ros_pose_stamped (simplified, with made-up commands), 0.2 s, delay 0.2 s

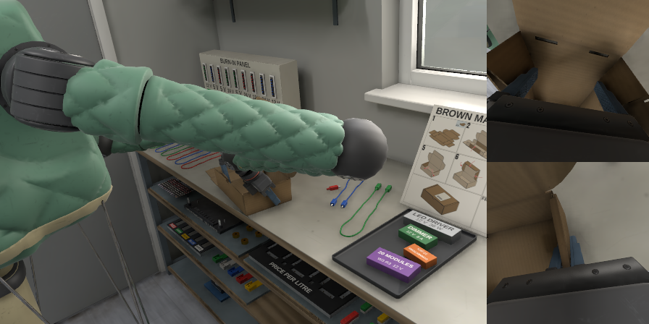R 646 -98 22, 46 -12 -88, -25 -97 0, 10. L 676 88 34, -9 -33 -94, 97 -25 0, 109. Base. Camera -112 -1029 699, 53 74 -41, 77 -62 -13
right_pose: {position: {x: 0.6458, y: -0.0982, z: 0.0217}, orientation: {x: 0.961, y: -0.121, z: 0.246, w: 0.032}}
right_gripper: {position: 0.0098}
left_pose: {position: {x: 0.6756, y: 0.0883, z: 0.0342}, orientation: {x: 0.778, y: 0.604, z: -0.136, w: 0.105}}
left_gripper: {position: 0.1093}
base: {forward: 0.0000, left: 0.0000, turn_left: 0.000}

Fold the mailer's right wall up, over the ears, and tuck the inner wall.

right_pose: {position: {x: 0.6469, y: -0.0979, z: 0.0154}, orientation: {x: 0.958, y: -0.122, z: 0.257, w: 0.033}}
right_gripper: {position: 0.0086}
left_pose: {position: {x: 0.6641, y: 0.0833, z: 0.0339}, orientation: {x: 0.778, y: 0.604, z: -0.136, w: 0.105}}
left_gripper: {position: 0.1100}
base: {forward: 0.0000, left: -0.0001, turn_left: -0.001}
